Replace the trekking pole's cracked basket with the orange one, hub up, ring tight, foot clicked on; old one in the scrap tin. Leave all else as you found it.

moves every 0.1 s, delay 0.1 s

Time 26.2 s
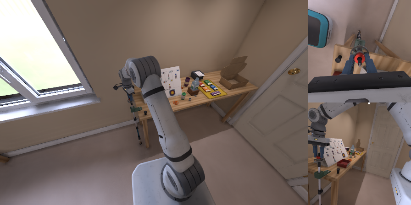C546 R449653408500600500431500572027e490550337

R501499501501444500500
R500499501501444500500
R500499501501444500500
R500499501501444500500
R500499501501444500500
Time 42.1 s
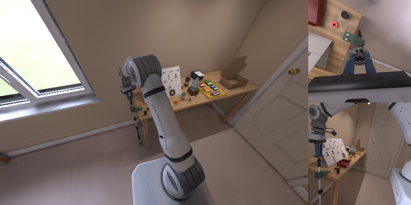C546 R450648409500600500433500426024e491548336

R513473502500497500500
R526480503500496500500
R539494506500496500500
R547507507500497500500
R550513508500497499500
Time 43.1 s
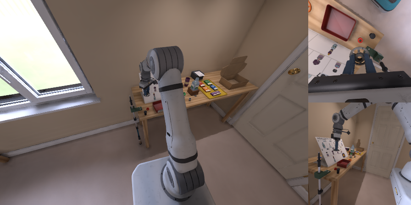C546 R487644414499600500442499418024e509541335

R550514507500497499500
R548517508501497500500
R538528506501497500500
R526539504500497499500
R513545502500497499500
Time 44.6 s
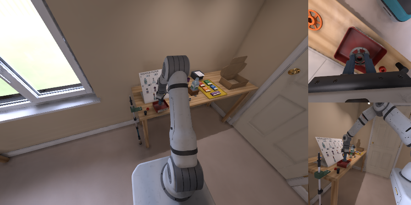C546 R515677418500600500449500414024e520553350

R500528501
R500523500
R500514500500500500516
R500506500
hold
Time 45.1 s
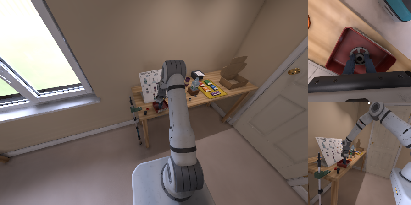C546 R515688418500600500449500414024e520560355

hold
hold
hold
hold
hold
R500491499
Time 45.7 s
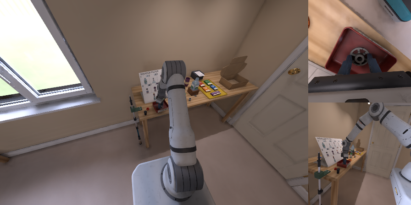C546 R515688418500600500449500414040e520560355

R500480499500499500500
R501466500500496500500
R504458501500492500500
R518462506500489500500
R534473512500488500503
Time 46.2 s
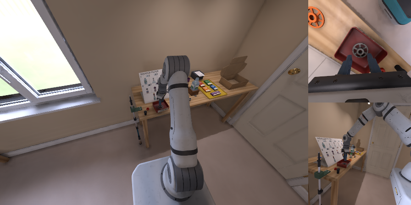C546 R516673419500600500456500410040e521553350

R546486517500488500500
R550495518500489500500
R551500519500490500500
R551502519500489499500
R546509517500489499500
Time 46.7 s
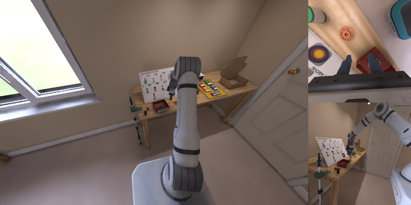C546 R541668428499600500476500403043e533555351

R537517513500489499500
R522521508500492500500
R509518503501495500500
R502510501
R500503500500499499500
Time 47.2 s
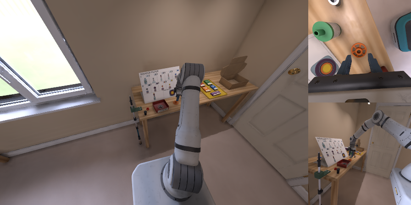C546 R555676432499600500491500400043e541564357

R500500500
hold
hold
hold
R499507501
R498516502
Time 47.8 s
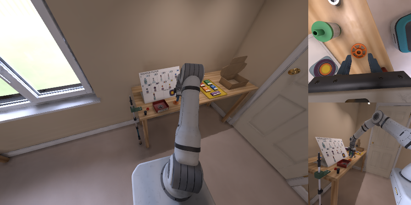C546 R555677432500600500491500400043e541565357

R498523502
R499525501
R500520500
R500513500
R500506500
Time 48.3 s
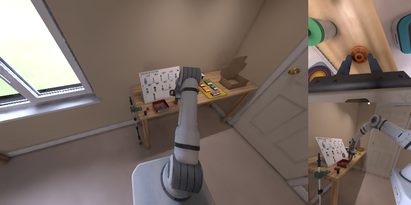C546 R554688433500600500491500400043e541571361

hold
hold
R500499500500500500460
R500499500500500500460
R500500500500500500460
hold
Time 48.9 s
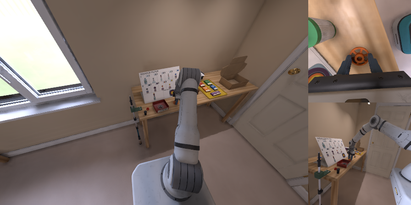C546 R554689433500600500491500400038e541572361

R500500500500500500466
hold
hold
R500499499
hold
hold
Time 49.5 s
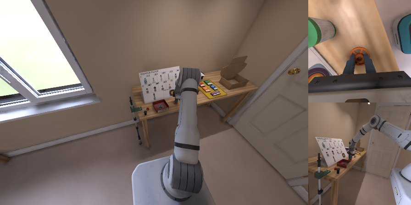C546 R554689433500600500491500400023e541572361

R500500500
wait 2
R500491500
R500479500
R500465499500502500500
R500455499500503500500
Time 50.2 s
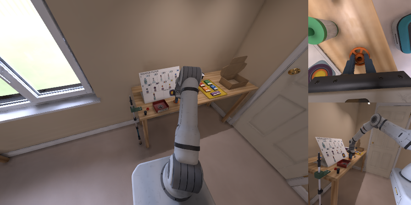C546 R554683433500600500491500400023e541570360

R500448499500504500500
R498446499500505501500
R492446498500505501500
R483449496500505500500
R470458492499506500500
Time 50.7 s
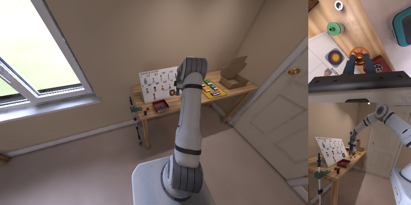C546 R552656433500600501483500401023e539556351

R458469489499506500500
R451481488500506500500
R448488488500505500500
R447492487500505501500
R447493487499505501500
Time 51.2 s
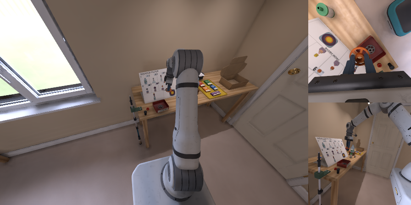C546 R528643427501600500473500404023e528545343

R446492487499505501500
R446492487500504500500
R447492487500504500500
R447493486500505501500
R447493487500505501500
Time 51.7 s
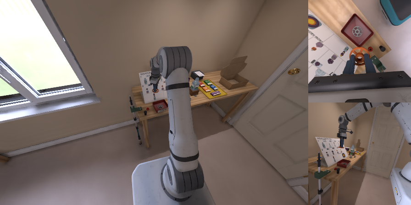C546 R499639420501600500464500407023e516541337

R446492487500505501500
R446492487500505500500
R447492487500505500500
R447493487499505501500
R447493488500504501500
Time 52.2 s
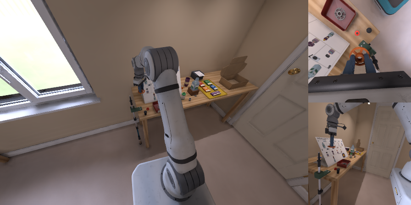C546 R471635413501600500455500411023e504541333

R451499488500504501500
R457505489500505500500
R473511494500504500500
R488515497500503501500
R498511499
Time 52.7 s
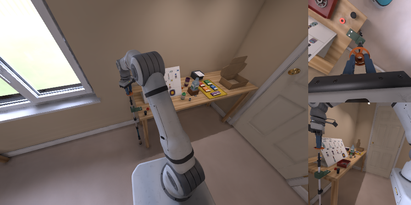C546 R450637409501600500449500414023e493544332

hold
hold
hold
hold
R500506500
R501512500
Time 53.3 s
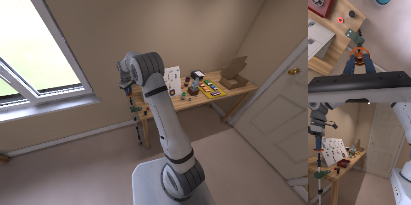C546 R450639408500600500448500415023e493545333

R501517500
R500518500
R500519500
R500518500
R500518500
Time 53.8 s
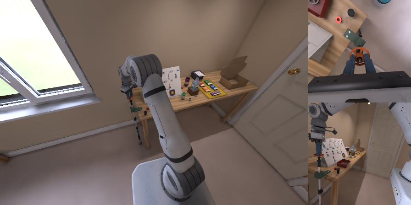C546 R450649408500600500448500415023e491548335

R500518500
R500515500
R500511500500500500521
R500506500
hold
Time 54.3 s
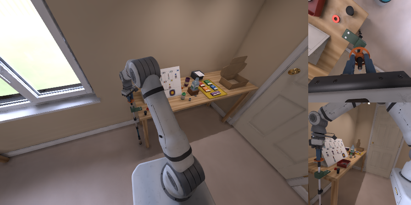C546 R450657409500600500448500415027e490551338

hold
hold
hold
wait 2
R500494499500501500500
R500487499500502500500
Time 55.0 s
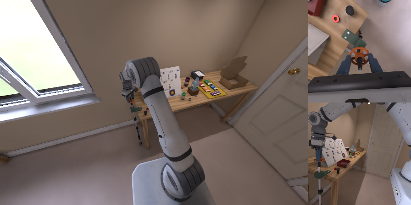C546 R450657409500600500448500415044e490551338

R500480500500504500500
R500475500500506500500
R500471500500506500500
R502471500500506500500
R512476501500508500500
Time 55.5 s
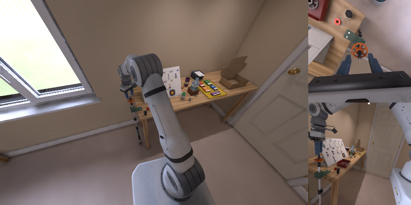C546 R450644409500600500440500420044e491547335

R524485502500509500500
R534501503500509500500
R540515504499508500500
R543522505499508500500
R544522505500508500500
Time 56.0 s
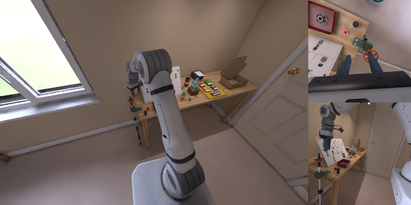C546 R465643410500600500429499430044e499543333

R542524504501508499500
R537529504500508499500
R525538503500508500500
R514544502500508500500
R505544500500507500500
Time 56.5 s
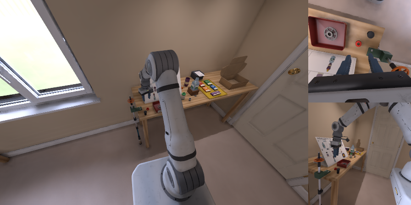C546 R483660412500600500419500442044e506545339

R501539500500505500500
R500530500
R500519500
R500509500
hold
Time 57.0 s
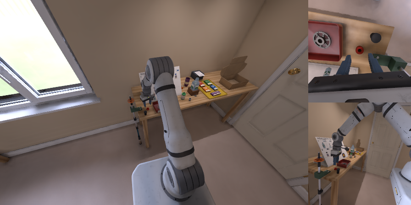C546 R484676412500600500416500446044e504553347

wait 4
R500499499
hold
R500499500
hold
hold
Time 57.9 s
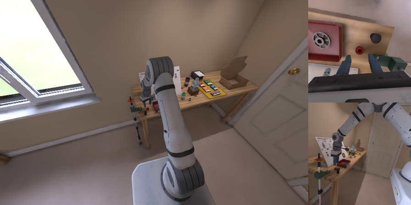C546 R484676412500600500416500446044e504553347

R500509500
R500518500
R500525500
R500527500
R500523500
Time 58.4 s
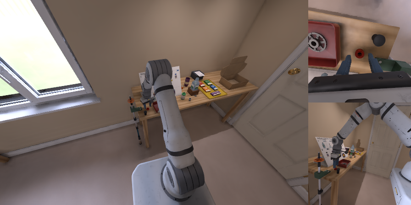C546 R484684412500600500416500446044e503557350

R500516500
hold
R500501499
hold
R500500500500501500460
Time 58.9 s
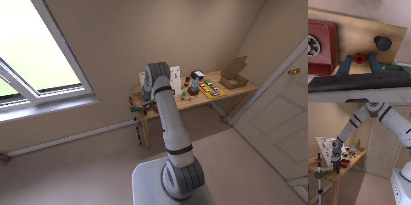C546 R484690412500600500416500446044e502561353

R500500500500501500460
R500500500500500500460
R500499500500500500463
hold
hold
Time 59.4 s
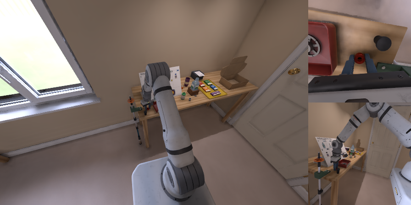C546 R484690412500600500415500447027e502561353

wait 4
R500490500
R500480499500499500500
R501472499500493500500
R500468499500487499500
R500466500500483499500
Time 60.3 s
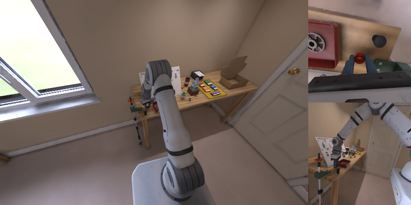C546 R484683412500600500417500444027e503557350

R500466500500481500500
R500466500500480500500
R500466500500480500500
R497467499500480500500
R495469499500481500500
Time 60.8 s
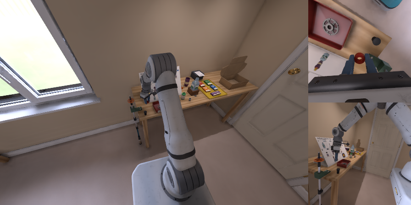C546 R484665412500600500442500419027e506548342

R492472499500481500500
R490474499500480500500
R486476498500480500500
R482477498500481500500
R479479498500481499500
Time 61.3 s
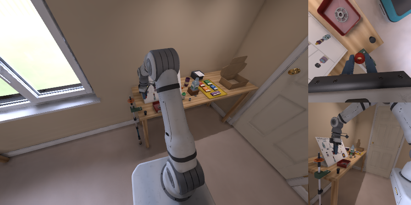C546 R479650411500600500475500403027e505542336

R477482497500480500500
R473484497500480500500
R471485497500481500500
R470487497500481500500
R469488497500481500500
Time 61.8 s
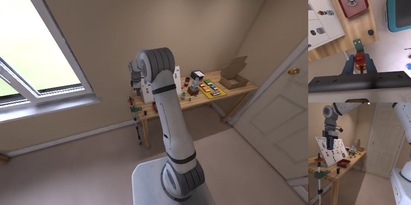C546 R466640410500600500511500401027e500542333

R470489497500481500500
R472492496500480500500
R479500497500481500500
R487508499500483500500
R493512500500487501500
